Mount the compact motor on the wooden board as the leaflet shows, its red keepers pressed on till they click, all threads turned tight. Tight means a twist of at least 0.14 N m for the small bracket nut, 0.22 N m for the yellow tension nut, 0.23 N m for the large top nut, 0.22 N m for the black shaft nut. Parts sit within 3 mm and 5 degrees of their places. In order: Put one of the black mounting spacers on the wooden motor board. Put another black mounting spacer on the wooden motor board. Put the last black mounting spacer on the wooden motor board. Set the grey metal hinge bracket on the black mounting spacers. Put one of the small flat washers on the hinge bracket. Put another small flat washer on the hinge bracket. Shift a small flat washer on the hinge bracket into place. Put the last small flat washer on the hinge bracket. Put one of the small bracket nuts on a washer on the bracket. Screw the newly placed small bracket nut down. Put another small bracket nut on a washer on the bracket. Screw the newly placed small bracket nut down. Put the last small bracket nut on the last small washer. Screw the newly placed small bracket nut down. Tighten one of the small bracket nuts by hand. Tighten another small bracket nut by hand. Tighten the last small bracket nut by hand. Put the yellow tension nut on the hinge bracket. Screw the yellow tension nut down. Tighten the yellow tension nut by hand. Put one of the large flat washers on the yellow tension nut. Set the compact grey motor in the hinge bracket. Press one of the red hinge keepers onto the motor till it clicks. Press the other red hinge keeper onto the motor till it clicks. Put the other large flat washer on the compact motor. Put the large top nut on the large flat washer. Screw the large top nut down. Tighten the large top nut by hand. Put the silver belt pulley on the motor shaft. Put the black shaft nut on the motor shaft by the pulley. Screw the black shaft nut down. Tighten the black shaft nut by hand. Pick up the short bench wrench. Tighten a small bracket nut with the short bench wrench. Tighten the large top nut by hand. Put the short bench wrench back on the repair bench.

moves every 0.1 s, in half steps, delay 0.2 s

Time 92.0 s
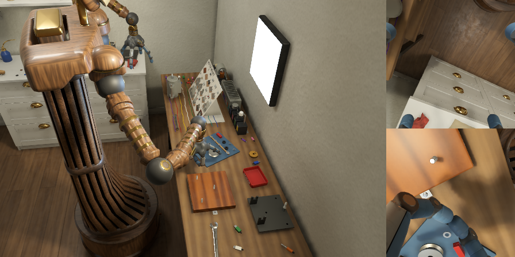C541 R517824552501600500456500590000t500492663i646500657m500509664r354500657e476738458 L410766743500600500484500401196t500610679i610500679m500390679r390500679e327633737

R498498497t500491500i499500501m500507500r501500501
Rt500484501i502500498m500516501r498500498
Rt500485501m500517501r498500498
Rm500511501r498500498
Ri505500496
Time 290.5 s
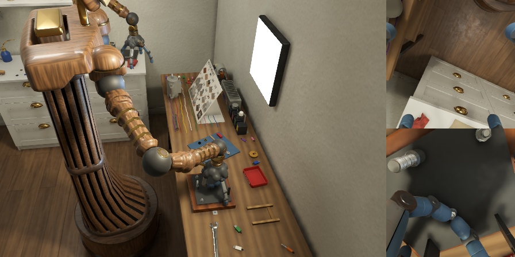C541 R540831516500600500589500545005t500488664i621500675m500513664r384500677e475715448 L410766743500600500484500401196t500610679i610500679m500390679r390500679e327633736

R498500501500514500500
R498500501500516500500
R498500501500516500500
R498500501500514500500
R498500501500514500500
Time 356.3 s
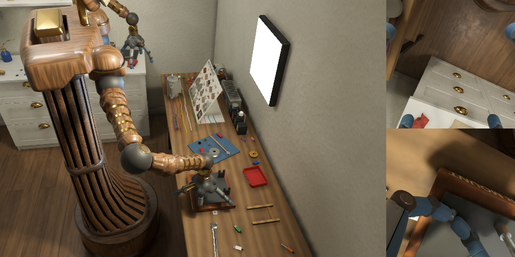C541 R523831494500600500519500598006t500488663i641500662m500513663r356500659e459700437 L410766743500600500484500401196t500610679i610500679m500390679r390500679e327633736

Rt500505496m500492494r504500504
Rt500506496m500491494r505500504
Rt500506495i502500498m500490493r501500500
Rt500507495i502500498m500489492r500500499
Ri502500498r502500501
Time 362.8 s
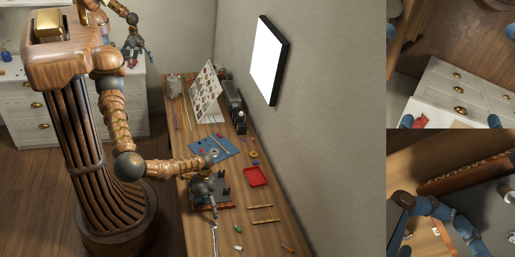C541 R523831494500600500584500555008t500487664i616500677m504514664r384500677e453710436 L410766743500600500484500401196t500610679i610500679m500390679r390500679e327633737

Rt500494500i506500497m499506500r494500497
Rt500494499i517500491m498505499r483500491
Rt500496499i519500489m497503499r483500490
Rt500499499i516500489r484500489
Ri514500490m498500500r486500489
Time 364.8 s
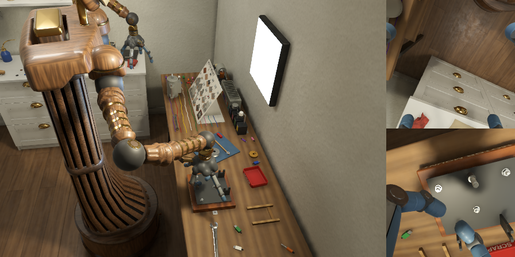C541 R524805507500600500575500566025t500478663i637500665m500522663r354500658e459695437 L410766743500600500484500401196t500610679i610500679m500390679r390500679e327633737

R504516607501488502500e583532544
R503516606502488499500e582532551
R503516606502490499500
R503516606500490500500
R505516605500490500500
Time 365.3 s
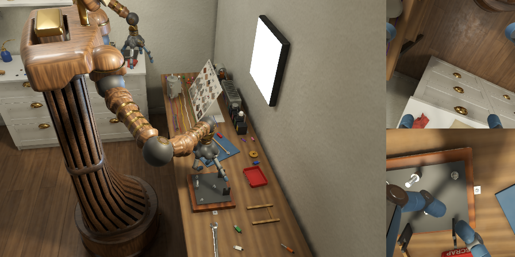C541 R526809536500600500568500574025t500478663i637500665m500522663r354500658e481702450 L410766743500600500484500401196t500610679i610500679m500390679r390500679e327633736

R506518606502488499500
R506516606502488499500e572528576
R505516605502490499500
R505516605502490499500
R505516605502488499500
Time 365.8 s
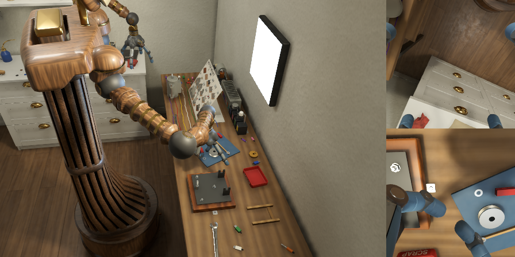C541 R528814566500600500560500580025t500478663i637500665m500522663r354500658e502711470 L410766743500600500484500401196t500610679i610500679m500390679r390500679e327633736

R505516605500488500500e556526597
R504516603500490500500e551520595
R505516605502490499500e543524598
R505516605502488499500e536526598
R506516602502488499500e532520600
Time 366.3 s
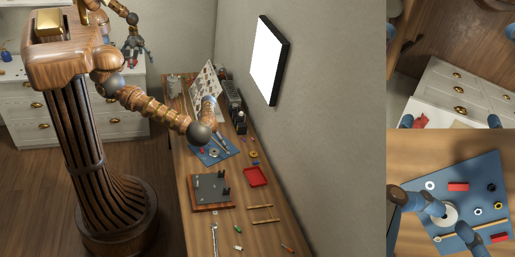C541 R529819595499600499551501586025t500478663i637500665m500522663r354500658e516719497 L410766743500600500484500401196t500610679i610500679m500390679r390500679e327633736

R505520597502488499500e526518597
R504540572502490499500e512528574
R502556541503492498500e501534548
R499554514503494498500
R500538500502496499500
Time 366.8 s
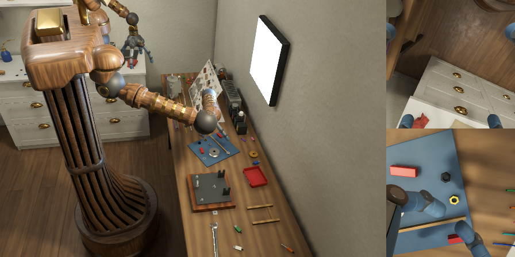C541 R531827617499600499543501590025t500478663i637500665m500522663r354500658e522724517 L410767743500600499484499401196t500610679i610500679m500390679r390500679e327633736

R500520496
hold
hold
hold
R500510496500498496500
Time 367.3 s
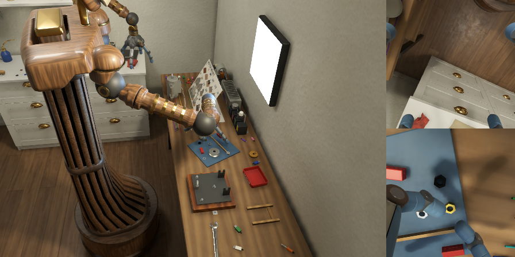C541 R531834618499600500541500591025t500478663i637500665m500522663r354500658e521729521 L410766743500600499484500401196t500610679i610500679m500390679r390500679e327633736

R501520495499498494500
R500524496
R501522497501500497500
R499520498
R499516498499500498500
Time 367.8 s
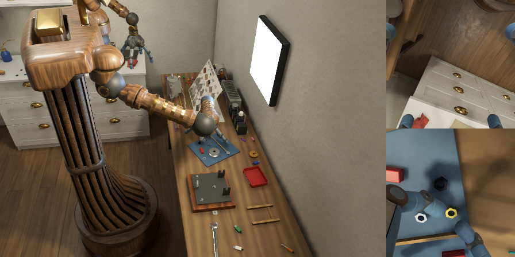C541 R531839618502600499540500592025t500478663i637500665m500522663r354500658e520731521 L410766743500600499484499401196t500610679i610500679m500390679r390500679e327633736

hold
R498502497
Rt500502500i509500492m500498500
Rt500504501m500496501
Rt500504501
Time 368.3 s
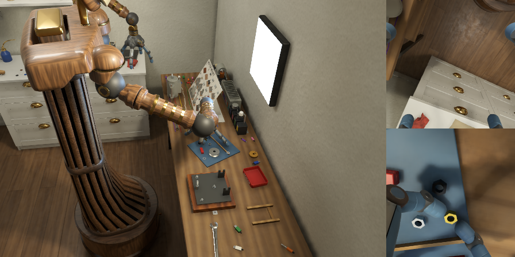C541 R531841618503600499540500592023t500478662i638500665m500522662r354500658e520732522 L410766743500600499484499401196t500610679i610500679m500390679r390500679e327633736

Rt500504501m500496501
Rt500505500m500495500
Rt500500501m499500500
Rt500501499i504500497m500497498r501500501
Rt500502497i499500501m500495496r506500505
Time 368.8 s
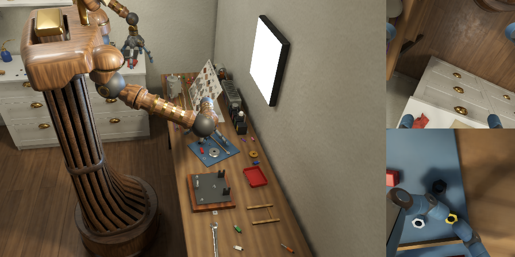C541 R531841618503600499539500592013t500484663i641500662m500517663r354500658e520732522 L410766743500600499484499401196t500610679i610500679m500390679r390500679e327633736

Rt500502498i495500504r509500507
Ri492500506r508500507
Ri493500505m500496498r508500506
Ri493500505r508500506
Ri492500505
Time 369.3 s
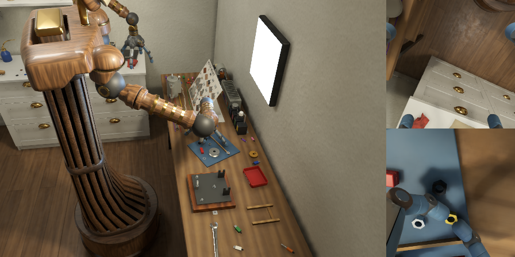C541 R531841618503600499540500592013t500484662i636500666m500516662r363500666e520732522 L410766743500600499484499401196t500610679i610500679m500390679r390500679e327633736

Ri492500505r506500504
R501492497
R501484497i492500505
R498480497i493500504r505500503e505484501
R498476497
R499466494i496500502r503500502
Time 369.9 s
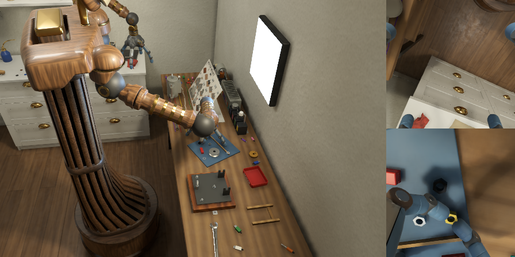C541 R531839618503600499540500592013t500484662i627500672m500516662r371500671e520730522 L410767743500600499484499401196t500610679i610500679m500390679r390500679e327633736

R499458487
R496460463500502500500
R492468437501506502500e493478441
R490470415501510502500e485478420
R489468401500510500500e477474409
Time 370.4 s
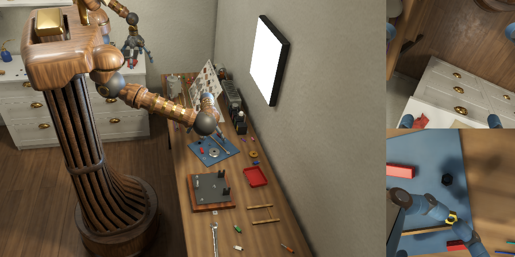C541 R531830612503600499541500591013t500484662i622500674m500516662r374500673e520725512 L410767743500600499484499401196t500610679i610500679m500390679r390500679e327633736

R489466397500510500500e472472407
R490466399501510502500e467468408
R490466399499510503500e461470409
R489466397498510501500e456468412
R489466397498510501500e453462414
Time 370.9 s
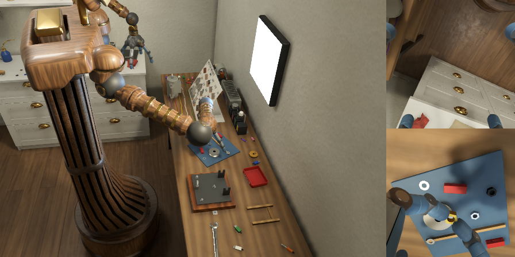C541 R528821586503600500549499587013t500484662i622500674m500516662r374500673e511717486 L410766743500600499484499401196t500610679i610500679m500390679r390500679e327633736

R489466397499510503500e446460416
R490466399501510502500e440458417
R490466399500510500500
R489466397498510501500
R489466397499510503500
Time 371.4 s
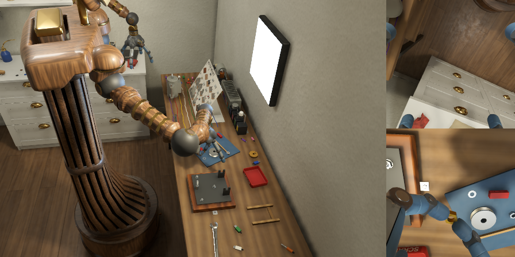C541 R526812558503600500557498582013t500484662i622500674m500516662r374500673e495706461 L410766743500600499484499401196t500610679i610500679m500390679r390500679e327633736

R488466400499510503500e428456439
R490466399498510501500e425450442
R490466399500512500500e418456447
R489472404500512500500e420466453
R489502425498510501500e445488470
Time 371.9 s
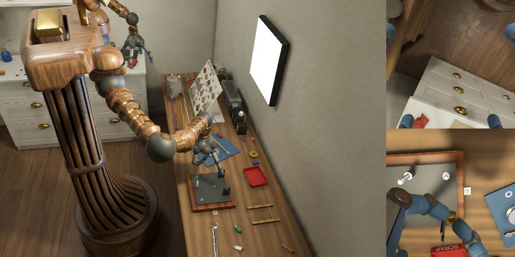C541 R523803530502600500565499576013t500484662i622500674m500516662r374500673e472694443 L410766743500600500484500401196t500610679i610500679m500390679r390500679e327633736

R494536452498508501500e473514486
R498546478500508500500
R500536493
R499518498
hold
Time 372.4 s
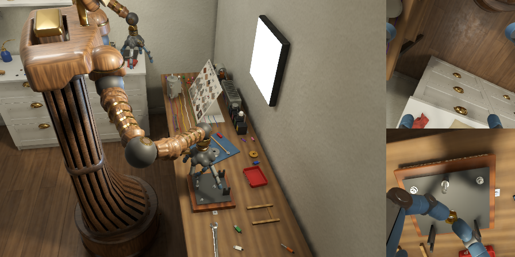C541 R521808516501600500571499570013t500484662i622500674m500516662r374500673e464696439 L410766743500600500484500401196t500610679i610500679m500390679r390500679e327633736

hold
hold
hold
R498500501
hold
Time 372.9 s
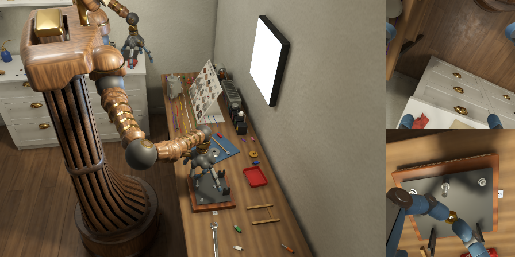C541 R521809515502600500571499570013t500484662i622500674m500516662r374500673e464697439 L410766743500600500484500401196t500610679i610500679m500390679r390500679e327633736

R497500502
hold
hold
hold
B499504500
B496515501
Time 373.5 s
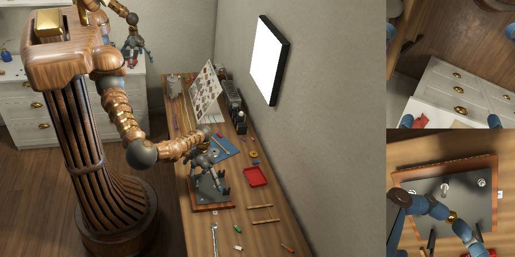C541 R521809516501600500571499570013t500484662i622500674m500516662r374500673e464697439 L410766743500600500484500401196t500610679i610500679m500390679r390500679e327633736

B491529501
B487542501
B485549501
B485550502
B487544501
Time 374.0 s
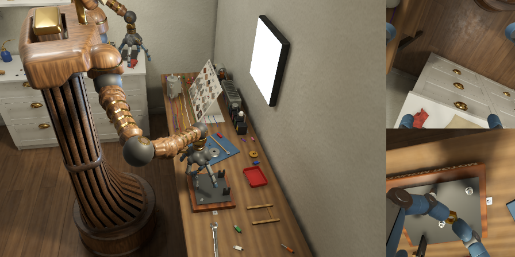C541 R513810527501600500571499570013t500484662i622500674m500516662r374500673e454697453 L401766754500600500484500401196t500610679i610500679m500390679r390500679e315633750

B490533501
B495517500
hold
hold
hold
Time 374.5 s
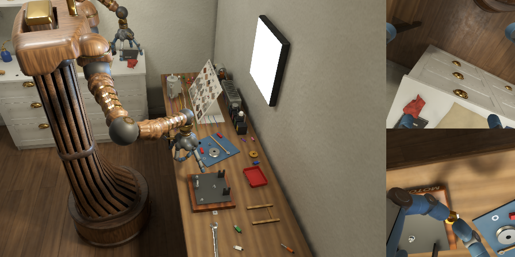C541 R501809544502600499571499570013t500484662i622500674m500516662r374500673e445697466 L389767771500600499485499401196t500610679i610500679m500390679r390500679e307633763

hold
R492492507500500500500
hold
hold
hold
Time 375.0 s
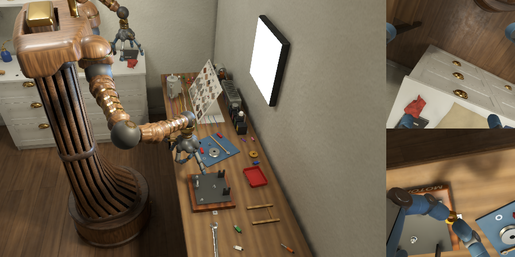C541 R502809543501600500571499570013t500484662i622500674m500516662r374500673e445697466 L390766769500600500485500401196t500610679i610500679m500390679r390500679e306633762

R501502497
hold
R502498492
R506498480500502500500
R516500460500506500500
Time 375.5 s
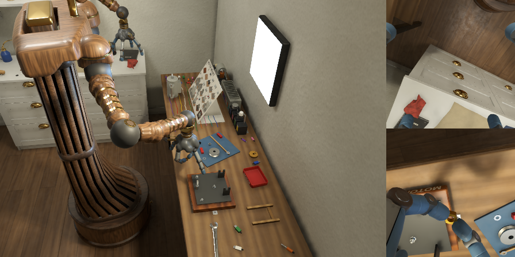C541 R502809543501600500571499570013t500484662i622500674m500516662r374500673e445697466 L390766769500600500485500401196t500610679i610500679m500390679r390500679e307633762

R528502441500508500500
R537502426500510500500
R542502416500510500500e480490491
R541502417500510500500e488494496
R536502424500510500500e488500496
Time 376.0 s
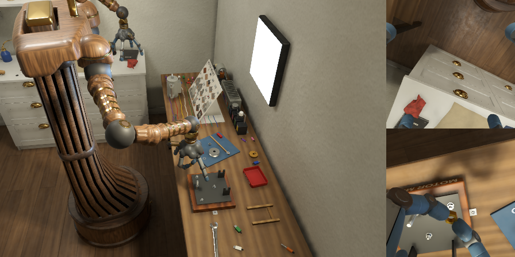C541 R508810530501600500575500566013t500484662i622500674m500516662r374500673e441697464 L390766769500600500485500401196t500610679i610500679m500390679r390500679e306633762

R528500438500508500500e491500496
R519500458499506498500e497502499
R512500477
R502498492
hold
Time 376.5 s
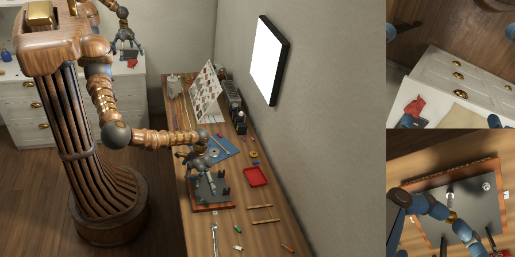C541 R518811512500600501580500560013t500484662i622500674m500516662r374500673e437696463 L390766769500600500485500401196t500610679i610500679m500390679r390500679e307633763

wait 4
R497498499
hold
hold
hold
R494508506501500502500
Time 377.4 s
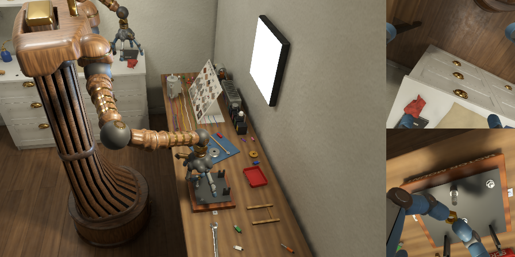C541 R518811511500600500580500560013t500484662i622500674m500516662r374500673e437696462 L390766769500600500485500401196t500610679i610500679m500390679r390500679e307633763

R492520510
R491522508
R493518504
R497514502
R498512501500502500500
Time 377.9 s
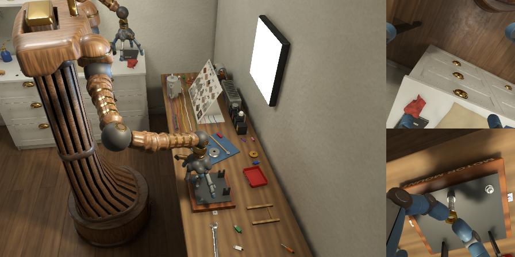C541 R517815513500600500580500560013t500484662i622500674m500516662r374500673e438699463 L390766769500600500485500401196t500610679i610500679m500390679r390500679e307633763

R498512501
R498516501e509506504
R497522499
R497524499
R497524499
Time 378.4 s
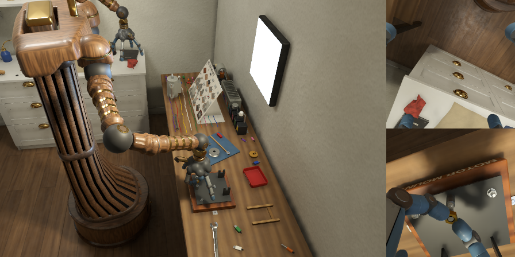C541 R517819513499600500581500559013t500484662i622500674m500516662r374500673e439701463 L390766769500600500485500401196t500610679i610500679m500390679r390500679e307633763

R497522499t500502499i499500500
R497514499t500501500m500499500
Rt500499500i501500500m500501500
Rt500498500i501500500m500501500
Rt500498500m500502500
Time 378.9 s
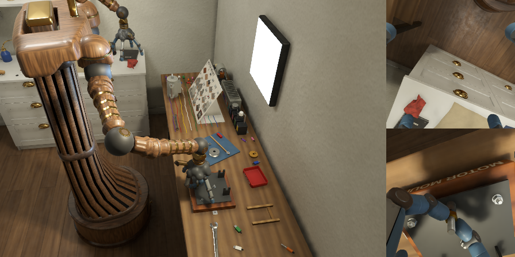C541 R517825513499600501581500559013t500484662i621500674m501517662r374500673e439705464 L390766769500600500485500401196t500610679i610500679m500390679r390500679e307633762

Rt500497500m500503500
Rt500497500m500504500
R498498501i504500498m500503500r496500498
Rt500498500i514500492r488500492
Ri516500489
Ri515500489
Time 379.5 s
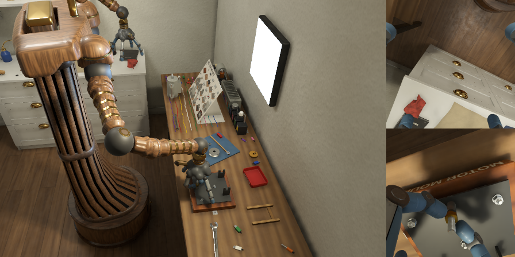C541 R517825513499600500581500559023t500479662i628500671m501522662r369500670e439705464 L390766769500600500485500401196t500610679i610500679m500390679r390500679e307633762

Ri510500492r495500496
Ri510500492r495500496
Ri505500496r495500496
Ri502500498r495500496
R497498502t500501500i502500498m499498500r494500494
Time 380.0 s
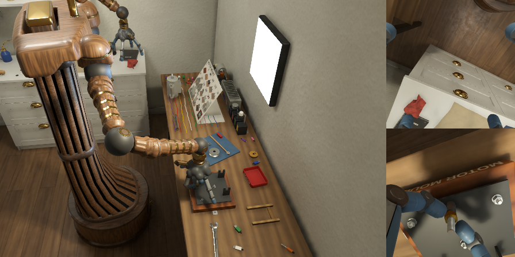C541 R517825513499600500581500559024t500478662i644500659m501522663r360500663e439705464 L390766769500600500485500401196t500610679i610500679m500390679r390500679e307633762

R488500514t500504498i500500499m499493496r497500497
R479500520t500501501i501500499m500499501r496500496
R481500493t500505497i498500502m500493495r497500497
R491498461t500499501i501500499m500502502r495500496e484492493
R521498457e505492501
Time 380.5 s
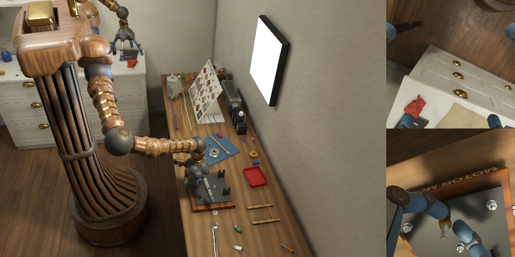C541 R514825514500600500581500559018t500481662i645500658m501518661r359500662e438705463 L390766769500600500485500401196t500610679i610500679m500390679r390500679e307633762

R548500467m496499500
R539502507t500499501r496500496
R508502549m498498499
R470498551
R444496534m499500500r496500496
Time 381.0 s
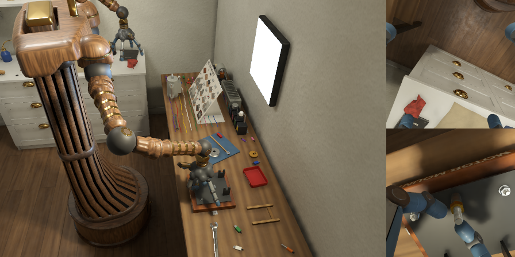C541 R521825512499600500581501559023t500477664i646500658m501521663r357500660e442706465 L390766769500600500484500401196t500610679i610500679m500390679r390500679e307633762

R458496493t500505497e474488488
R489498451t500502499
R527500448t500501500
R550502467t500499500
R540502508498500501500m495494498
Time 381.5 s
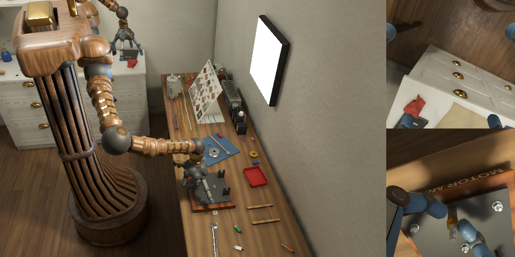C541 R516825511500600501580500560025t500480662i646500657m505525665r357500660e438704463 L389766770500600499485500401196t500610679i610500679m500390679r390500679e306633762

R508500549m498497499
R468498552m500499500e507498503
R444496534t500503499e480492491
R457496491t500505498e468494486
R487498452e475494489
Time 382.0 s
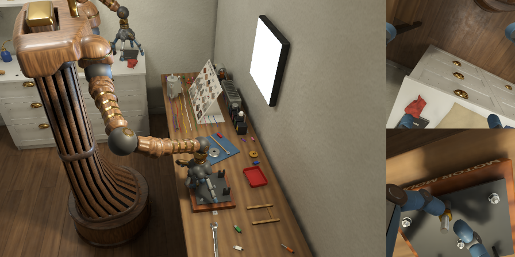C541 R515825516499600500580501559022t500478663i646500657m500520663r357500660e440705464 L390766769500600500484500401196t500610679i610500679m500390679r390500679e307633762

R527500448e500500500
R552502466m496498499e525506511
R539502507t500499500m495495497e538506517
R508500549m498498498e529504513
R468498552e503498501
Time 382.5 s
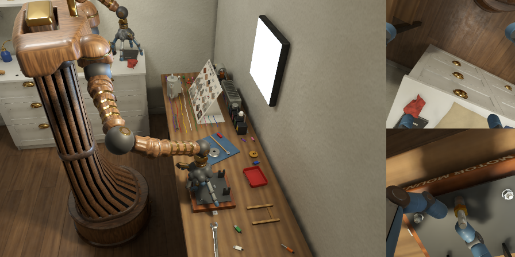C541 R520825509499600500580501559021t500480662i646500657m501521664r357500660e440705464 L390766769500600499485500401196t500610679i610500679m500390679r390500679e306633762

R444496534t500502499m499500500
R458496493t500505498
R487498452t500502500
R527500448
R552502466
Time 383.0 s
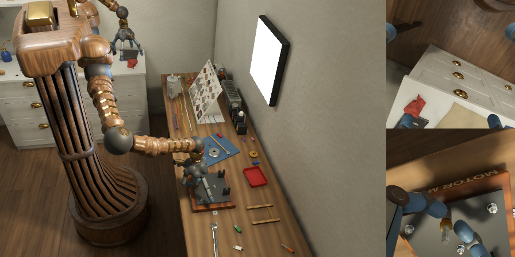C541 R513825513500600500580500560022t500480663i646500657m504522663r357500660e437704463 L389766770500600500485500401196t500610679i610500679m500390679r390500679e306633762

R540504508m493495498
R508500549e532500514
R470496551m500499500
R445496536
R456498494t500504497
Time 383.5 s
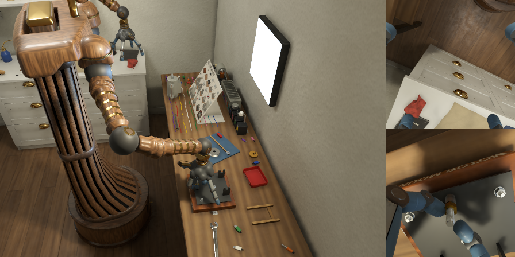C541 R518826514499600500580501559024t500476665i646500657m500520663r357500660e442704465 L391766769500600500484500401196t500610679i610500679m500390679r390500679e307633762

R487498452
R527500448
R552500466m496498499e528500511
R539502507m493495497e538504517
R508500549m498498499e529502513
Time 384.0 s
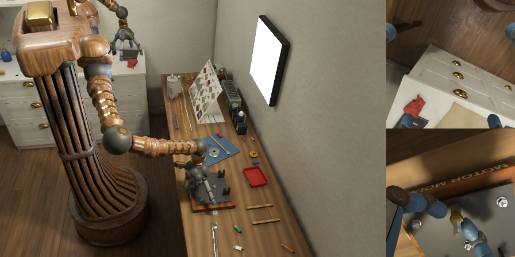C541 R519825509499600500580501560022t500480662i646500657m502522664r357500660e440704464 L389766770500600499485499401196t500610679i610500679m500390679r390500679e306633762

R470498551
R445496536
R456496494
R487498452
R527500448
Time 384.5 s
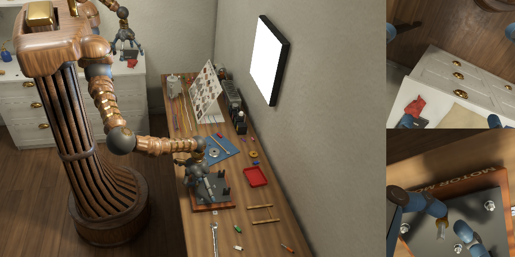C541 R513825515500600500580500560020t500480663i646500657m500520663r357500660e439704464 L390766769500600500485500401196t500610679i610500679m500390679r390500679e307633762

R552502466m496498499e528502511
R541504506m493495498e541502517
R510500548m498498499e529504513
R468496552e500500500
R444496534t500502499m501500500e478498490
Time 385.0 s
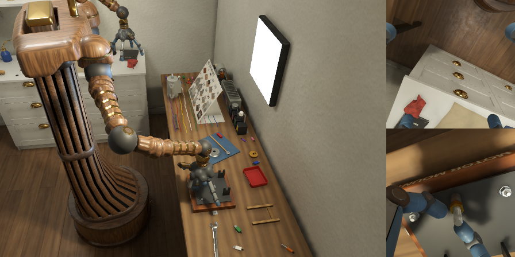C541 R521826512499600500581501559022t500478664i646500657m500520663r357500660e443704466 L390766769500600500484500401196t500610679i610500679m500390679r390500679e307633762

R458498493t500505498m501500500e471494487
R487498452t500501500e478492490
R528500450
R552500466
R539502507m495495498
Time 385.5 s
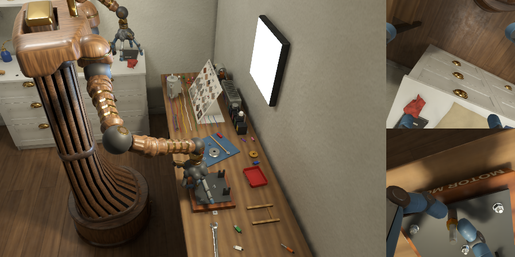C541 R516825511500600500580500560024t500480663i646500657m507524665r357500660e439703464 L389766770500600499485500401196t500610679i610500679m500390679r390500679e306633762

R508500549m498498499
R468498552e503498501
R445496536m499500500e480494491
R458498493t500504498e471494487
R489498451e475494489
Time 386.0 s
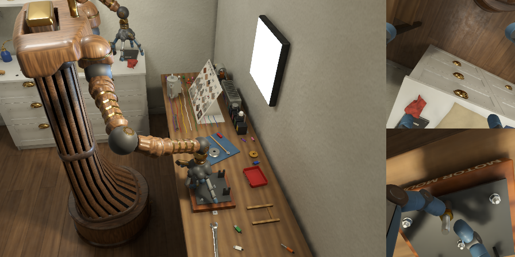C541 R515826516499600500580500559021t500479664i646500657m500520663r357500660e441704464 L390766769500600500484500401196t500610679i610500679m500390679r390500679e307633762

R527500448e500498500
R552500466e525504511
R539502507m495495497e535508516
R508500549m498498499e529504513
R468496552m500499500
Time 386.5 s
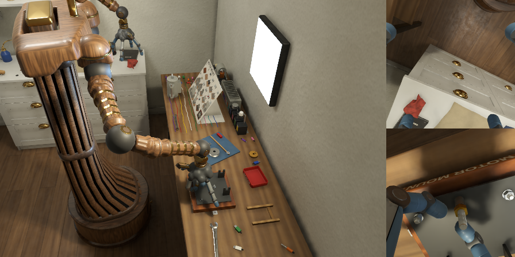C541 R521826510499600500580501559021t500480663i646500657m500521663r357500660e442704465 L390766769500600500485500401196t500610679i610500679m500390679r390500679e307633762

R443496537
R457498495
R489498451
R527500448
R552500466m496498499e528498511
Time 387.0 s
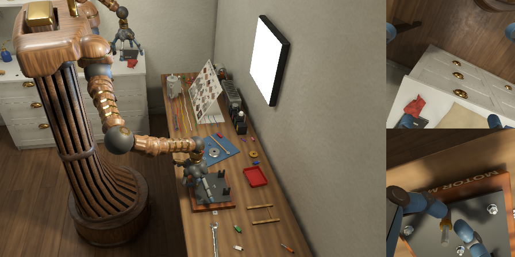C541 R513825513500600500580500560022t500480663i646500657m504522664r357500660e438703463 L389766770500600500485500401196t500610679i610500679m500390679r390500679e306633762

R539502507m495496497
R508500549m497498498
R468498552m499500500
R445496536
R456498494e471492487
